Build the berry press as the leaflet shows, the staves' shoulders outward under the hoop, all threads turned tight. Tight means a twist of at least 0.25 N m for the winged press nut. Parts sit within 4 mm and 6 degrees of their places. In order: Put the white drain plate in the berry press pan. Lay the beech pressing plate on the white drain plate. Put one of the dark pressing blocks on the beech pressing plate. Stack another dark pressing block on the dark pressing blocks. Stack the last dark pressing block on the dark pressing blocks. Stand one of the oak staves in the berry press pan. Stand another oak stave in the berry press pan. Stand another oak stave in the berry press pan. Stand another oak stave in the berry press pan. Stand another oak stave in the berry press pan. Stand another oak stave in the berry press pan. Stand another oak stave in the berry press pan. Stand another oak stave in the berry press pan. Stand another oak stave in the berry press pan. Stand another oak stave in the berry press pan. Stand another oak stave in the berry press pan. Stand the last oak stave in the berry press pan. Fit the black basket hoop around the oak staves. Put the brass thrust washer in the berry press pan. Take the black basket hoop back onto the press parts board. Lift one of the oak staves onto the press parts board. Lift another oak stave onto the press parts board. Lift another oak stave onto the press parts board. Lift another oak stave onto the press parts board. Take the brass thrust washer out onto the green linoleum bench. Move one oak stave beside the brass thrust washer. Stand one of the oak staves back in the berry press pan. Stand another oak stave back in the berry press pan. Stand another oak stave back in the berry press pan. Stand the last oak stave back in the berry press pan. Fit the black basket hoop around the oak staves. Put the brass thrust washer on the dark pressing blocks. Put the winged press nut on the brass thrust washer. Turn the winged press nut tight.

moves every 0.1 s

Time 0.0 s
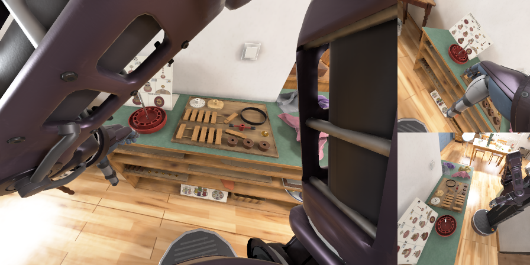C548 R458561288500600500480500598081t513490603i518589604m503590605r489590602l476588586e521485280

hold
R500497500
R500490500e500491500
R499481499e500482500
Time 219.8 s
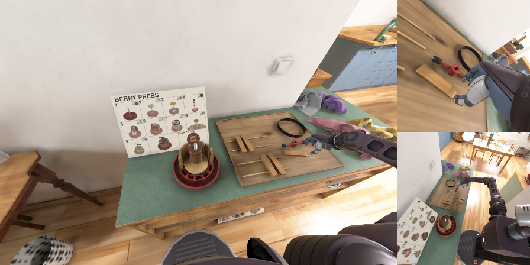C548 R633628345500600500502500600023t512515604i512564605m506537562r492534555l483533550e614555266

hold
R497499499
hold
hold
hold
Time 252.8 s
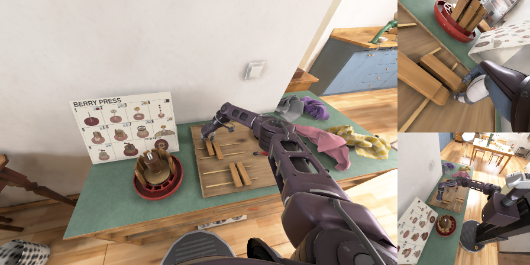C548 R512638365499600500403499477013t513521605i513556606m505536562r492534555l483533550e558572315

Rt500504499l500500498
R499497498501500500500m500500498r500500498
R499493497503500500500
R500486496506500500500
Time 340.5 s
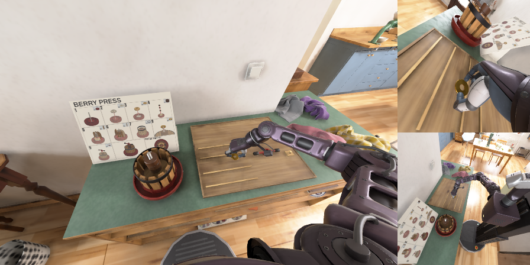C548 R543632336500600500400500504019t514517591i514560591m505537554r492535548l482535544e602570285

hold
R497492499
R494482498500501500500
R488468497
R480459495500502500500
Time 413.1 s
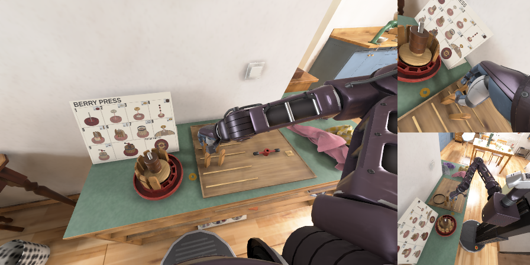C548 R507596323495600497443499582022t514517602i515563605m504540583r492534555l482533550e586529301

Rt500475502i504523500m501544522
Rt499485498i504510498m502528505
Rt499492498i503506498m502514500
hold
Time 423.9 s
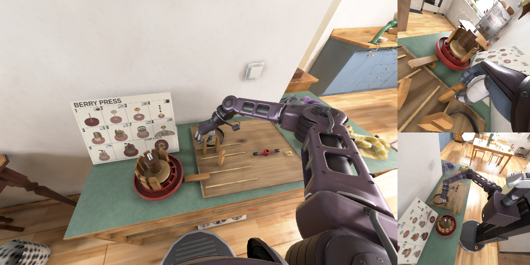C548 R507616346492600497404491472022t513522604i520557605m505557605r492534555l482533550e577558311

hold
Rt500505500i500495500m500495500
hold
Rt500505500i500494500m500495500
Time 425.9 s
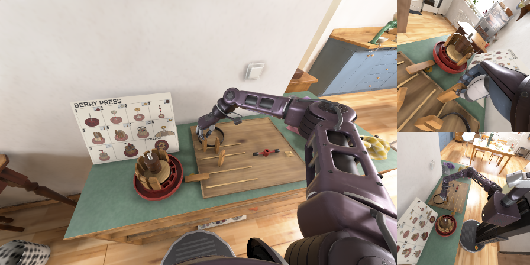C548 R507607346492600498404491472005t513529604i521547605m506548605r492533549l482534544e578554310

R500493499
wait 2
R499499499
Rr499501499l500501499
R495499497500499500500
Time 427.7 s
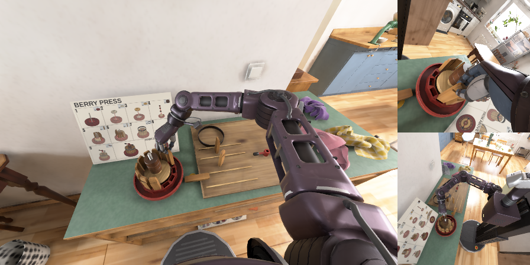C548 R470604325493600496422492438005t513529604i521547605m506548605r491535547l482535543e550552320

hold
hold
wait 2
R499501499
R499502499
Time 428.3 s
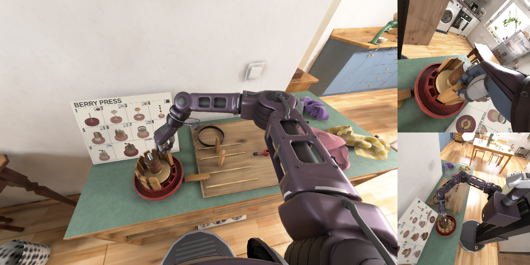C548 R469605325493600495422491438005t513529604i521547605m506548605r491535547l482535543e550553320

R498503500501499500500
R499503500
R499504500t503514495m499493496r500501500
R499505499
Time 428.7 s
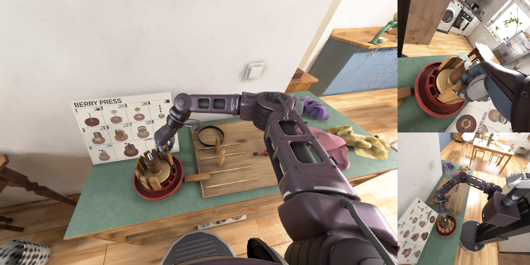C548 R469606325492600496423492437005t513529604i521547605m505547605r491536547l482535543e549553320

R499506499
R499506498
R499499499
hold
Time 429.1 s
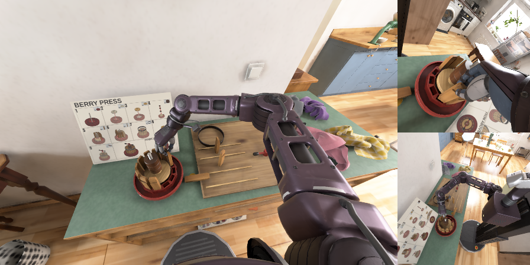C548 R469607325492600496423492437005t514529604i521547605m505547604r491536547l482535543e549554320

hold
hold
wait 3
R500499498500499500500
R501498498500498500500
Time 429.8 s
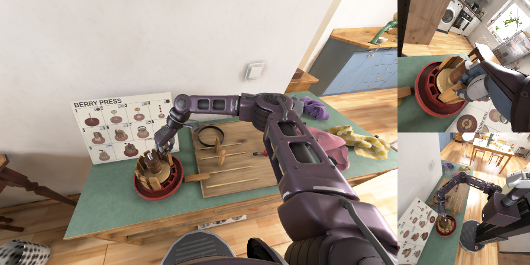C548 R469607325492600496423492437005t514529604i521547605m505547604r491536547l482535543e549554320

R502497498500497500500t501515495m500495498
R501497499500497500500
R501499499
R500502498
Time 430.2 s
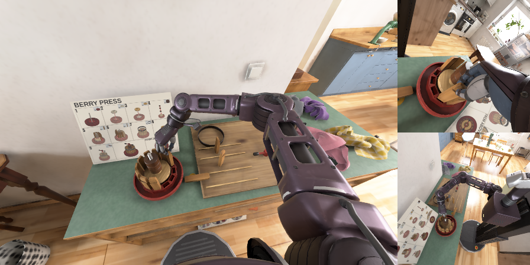C548 R470606325492600496425491434005t513529604i521547605m506547605r491536547l482535543e549554320

R499505498
R499506498
R498506499500500499500
R498505499500500498500
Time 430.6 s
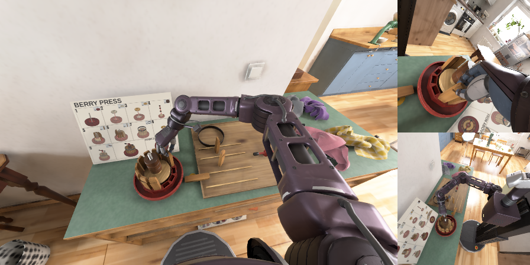C548 R470609325493600496425492434005t513529604i521547605m506547605r491536547l482535543e549556320

R497505499
R497505499500500498500
R498506498
R498506498501500498500
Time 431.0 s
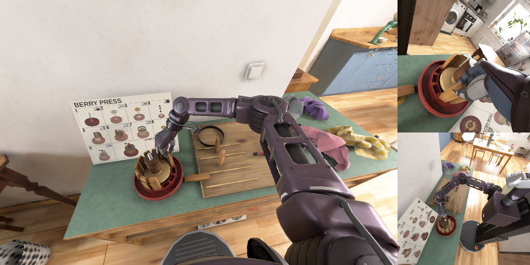C548 R469611325495600495425493434005t513529604i521547605m506547605r491536547l482535543e547556320

R498506498
R498505499
R499504499
hold
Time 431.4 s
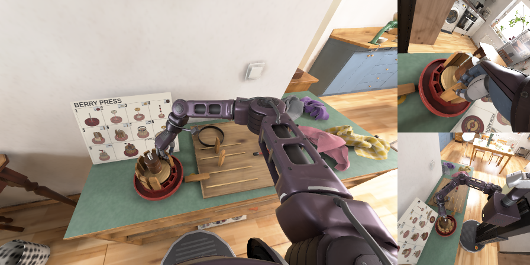C548 R469613325496600496425495434005t513529604i521547605m506547605r491536547l482535543e546557320

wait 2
Rt501509497i499495498m499496498
Rt500502500i500499500m500499500
Rt500498500i500502500m500502500
Rt500496500i500504500m500504500
Ri500504500m500504500
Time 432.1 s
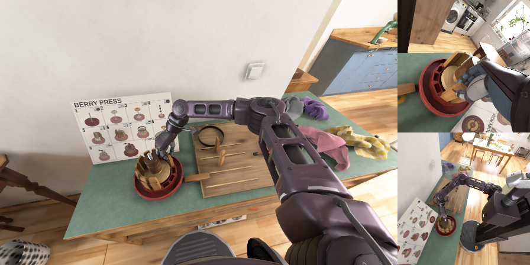C548 R469613325496600496425495434011t513526604i521550605m505550605r491536547l482535543e546557320

Ri500503500
hold
Rm500502500
R499498498
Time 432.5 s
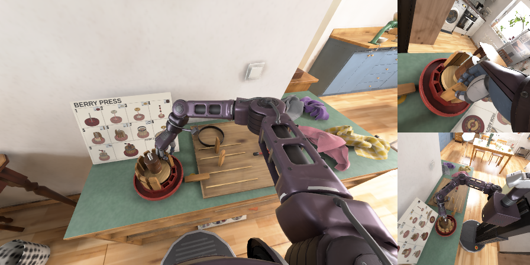C548 R469613325496600496425495434014t513525604i521552605m505551605r491536547l482535543e546557320

R499494498m501502500
R501488500t500497500i500505500m501507500r500499502l500499501
R506482502500501500500m501508500r500499503l500498504
R516480506499503500500i499503500m500508501r500497504l500499503e516487499
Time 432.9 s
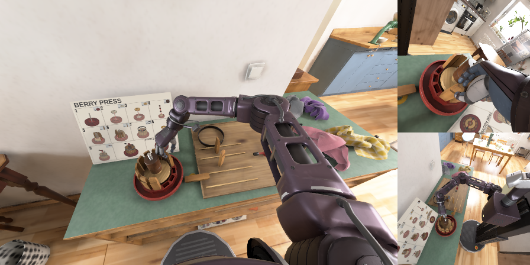C548 R471608326496600496424494435022t513523604i521556605m506558605r491535549l482534545e548556320

R529482513499506501500i499501500m499503501r500499505l501499504e529487496
R543487519499509501500m499499500l501499503
R556494524499513502500m500497500r500501503l501499503
R565499526499515502500r500500502e555501482
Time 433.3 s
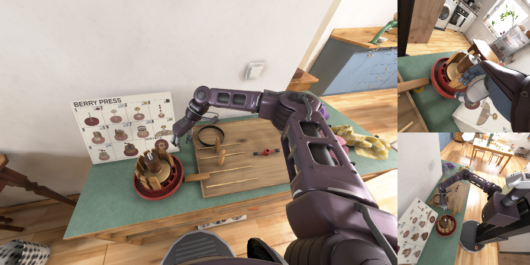C548 R488604334493600495416492446022t513522604i520557605m506558605r492534554l482533549e562552317

R569502527499517502500m500499500l500500501e553501479
R566502527499516502500r500500501l500500501
R562505525499515501500
R553506522499513501500
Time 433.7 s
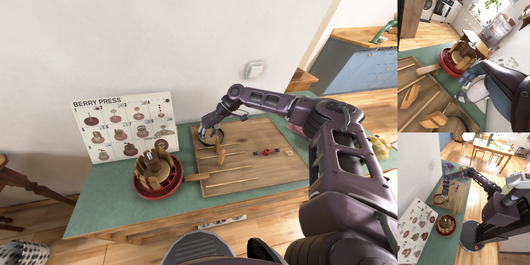C548 R513605345489599496407489465022t513522604i520557605m505557605r492534555l482533550e580553309

R540508516500510501500
R526509510500506500500
R512508505e504501496
R503506501e500500500
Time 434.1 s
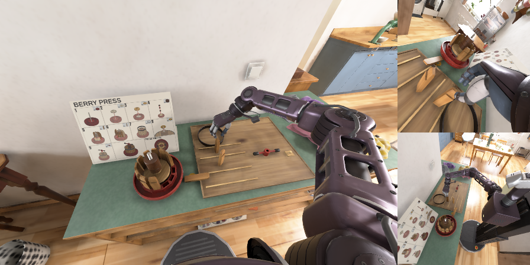C548 R523609349488599496405488472022t513522604i520557605m505557605r492534555l482533550e585556306

R499503499e499499501
hold
hold
hold
R499503499501501500500
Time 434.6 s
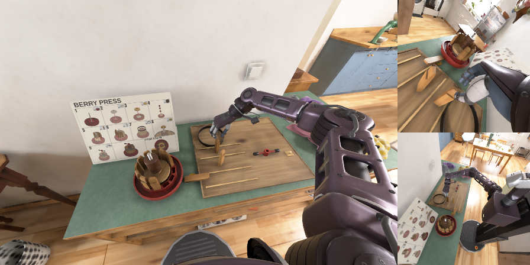C548 R523609349489599496405488472022t513522604i520557605m505557605r492534555l482533550e585556306

R499508499501502500500
R500513499
R500515500500502500500
R499514500
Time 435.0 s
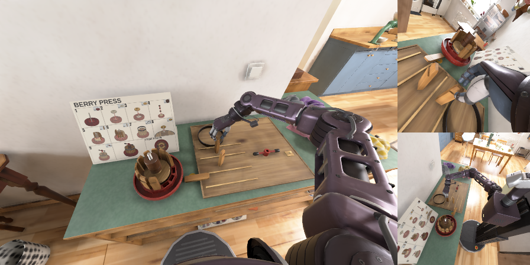C548 R523614349488599497404488474022t513522604i520557605m505557605r492534555l482533550e585558306

R499510499
hold
R499501499
hold
Rt500505500i500495500m500495500
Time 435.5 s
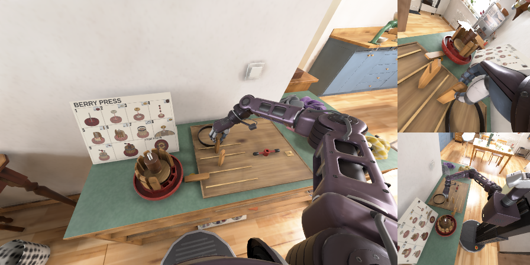C548 R523617349488599497404488475022t513522604i520557605m505557605r492534555l482533550e584559306

hold
Ri500494500m500495500
Rt500504500i500494500m500495500
Rt500504500i500494500m500495500
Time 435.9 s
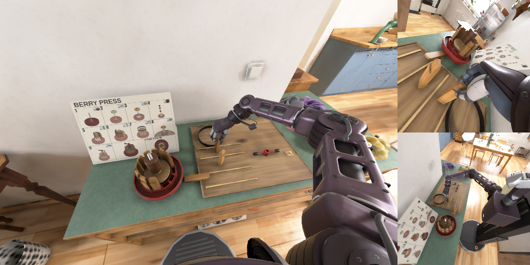C548 R523617349488599497404488475012t513527604i520551606m505552605r492534555l482533550e584559306

Rt500504500i500494500m500495500
Rt500499500i500499500
Rt500506498i499497498m500498498
Rt501513495i499495497m499496497r500500498l500500498
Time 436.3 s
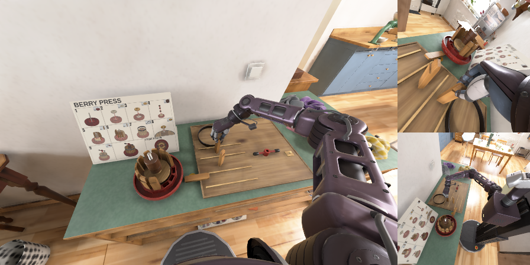C548 R523616349488599497404488475007t513527605i520547606m506547605r492534555l482533550e584559306

Rt502517494i499493497m499495497l501500498
R499497499r500500497
R499494499m500494497l501500498
R499489499t501514495i498492497r500500498
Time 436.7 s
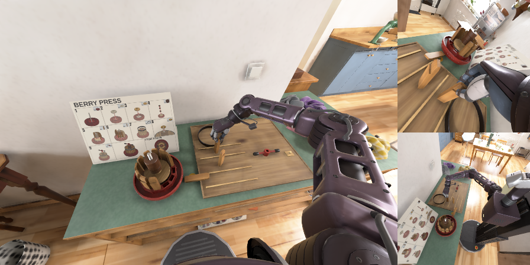C548 R523616349488599497404488475005t513529604i521547605m505548605r492534553l483533548e585559306

R499485499r500500498l500500498
R499482499
R500481499t502514495r500500498l500500498
R500482499
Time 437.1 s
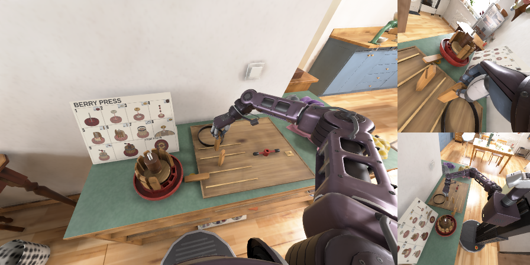C548 R523610349488599497404488475005t513529604i520547605m505548605r492534551l482533546e586557305

R499485499r500500498l500501498e501491500
R499490498
hold
Rr500501499l500501499
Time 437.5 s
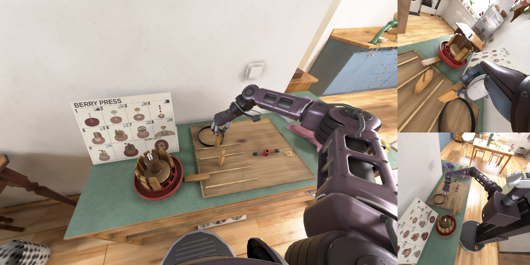C548 R523606349488599497404488475005t513529604i520547605m505548605r492534549l482534544e586554305

hold
hold
R492499495
R484498489500501500500r500501499
R471496481501502500500
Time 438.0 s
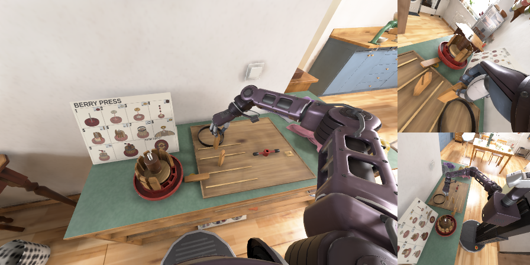C548 R520606347488599497404488475005t513529604i520547605m505548605r492535548l482535543e586554305

R460496473501503499500
R448495465501504499500e493489506
R442495460500505498500e486485510
R438493457500505499500e477483515
